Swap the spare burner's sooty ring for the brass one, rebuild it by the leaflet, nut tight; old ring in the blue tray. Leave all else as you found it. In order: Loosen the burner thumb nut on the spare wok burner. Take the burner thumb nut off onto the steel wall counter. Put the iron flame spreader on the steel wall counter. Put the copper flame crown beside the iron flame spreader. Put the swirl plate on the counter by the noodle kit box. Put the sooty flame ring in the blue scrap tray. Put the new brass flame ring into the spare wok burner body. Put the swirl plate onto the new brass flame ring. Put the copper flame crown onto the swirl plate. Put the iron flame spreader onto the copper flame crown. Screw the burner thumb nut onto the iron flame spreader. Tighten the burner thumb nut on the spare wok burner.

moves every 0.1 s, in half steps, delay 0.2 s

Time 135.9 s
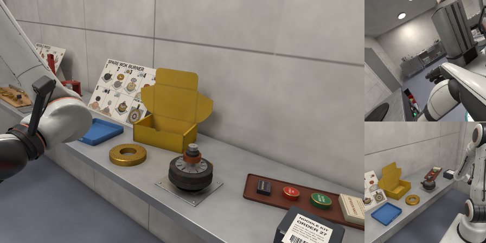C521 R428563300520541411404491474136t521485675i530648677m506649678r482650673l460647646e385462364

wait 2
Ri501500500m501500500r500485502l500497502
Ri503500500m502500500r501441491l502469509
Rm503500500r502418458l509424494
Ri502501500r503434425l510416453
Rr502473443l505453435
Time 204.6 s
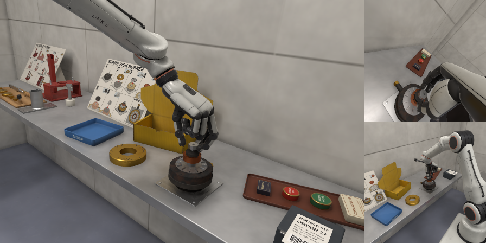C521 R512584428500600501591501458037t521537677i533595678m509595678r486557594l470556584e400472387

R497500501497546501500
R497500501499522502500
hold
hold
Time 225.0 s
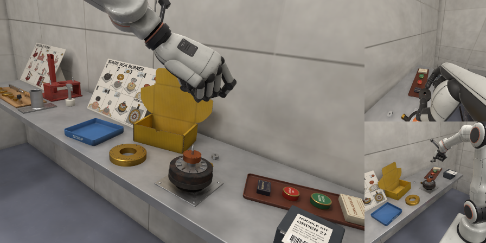C521 R519544417525583550589500455019t524539655i525594657m509564589r486561580l469559572e377460368

R510482476500482500500
R512486477500482500500
R514504473500478500500
R513518470500476500500
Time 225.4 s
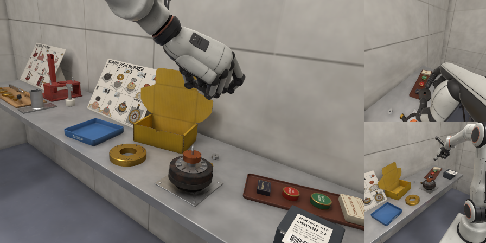C521 R522540412518583553595500468019t524539655i525594657m509564589r486561580l469559572e379460366

R516522470500476500500
R516522470501476498500
R516536470501474498500
R516566470500468500500
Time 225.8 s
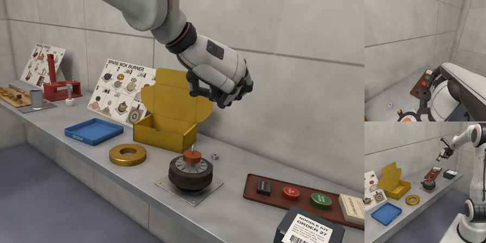C521 R525544407508583555599501485019t524539655i525594657m509564589r486561580l469559572e386462365

R517590471500464500500
R515600474501462498500
R513604478501462498500
R510606483502464501500
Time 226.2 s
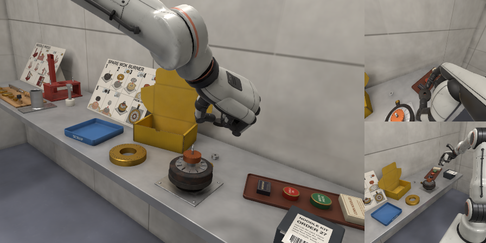C521 R528559400494583555599500511019t524539655i525594657m509564589r486561580l469559572e401468361

R507606488502472501500
R501604494500486500500
R498604496
R497604498
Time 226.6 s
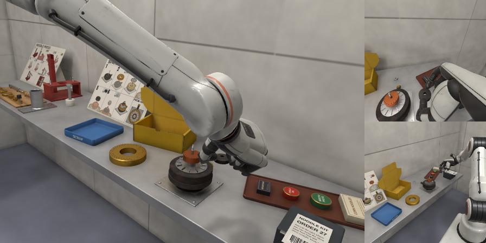C521 R530582397480583553594500535019t524539655i525594657m509564589r486561580l469559572e419482356

R498604499
R498600499
R496590500
R496568500
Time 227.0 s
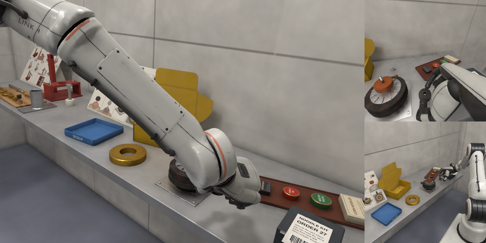C521 R530605397480583553594501535019t524539655i525594657m509564589r486561580l469559572e428493355

R498546499
R498528499
R497516501
hold
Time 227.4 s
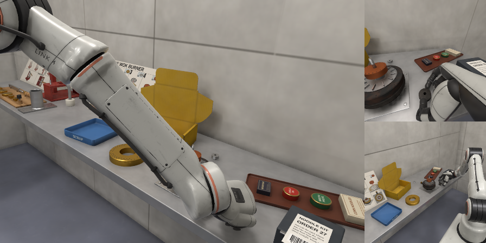C521 R530619397480583553594500535019t524539655i525594657m509564589r486561580l469559572e434501355

R497502501
hold
hold
Rt501513496i501488495
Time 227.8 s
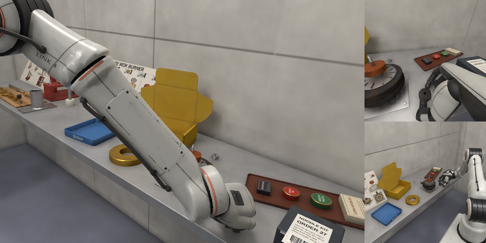C521 R530620397480583553594500535019t525539655i525594657m509564589r486561580l469559572e435502355

R497498501t500502499i500498499
R497484501t500499500i500501500
R497464501t500498500i501502500
R497440501t500497500i500503500
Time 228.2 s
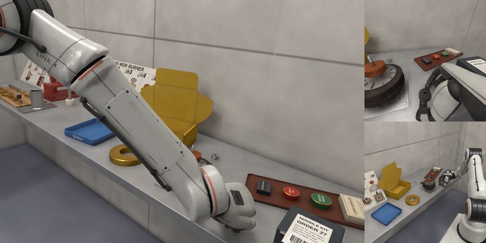C521 R530620397480583552594500535019t525539655i525594657m509564589r486561580l469559572e434502355

R496428500t499494501i499507500m500498506r500500504l501498504
R496436500t499495500m500497510r500498505l500498504
R498454499i499503500m500498511r500497509l501497508
R498476499m499500509r500498507l500499505
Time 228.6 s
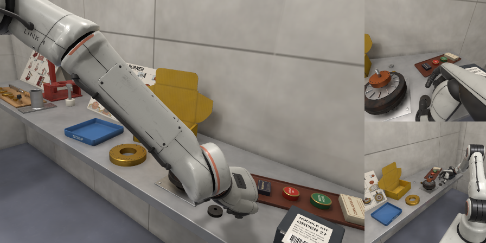C521 R530607397481583553594500534026t524534655i525600657m509562593r486560582l469558575e430495355

Ri499500500m499501506r500500505l500500504
Rr500500503l501500502
Rm500500502r500500503l501500502
Rl501500502
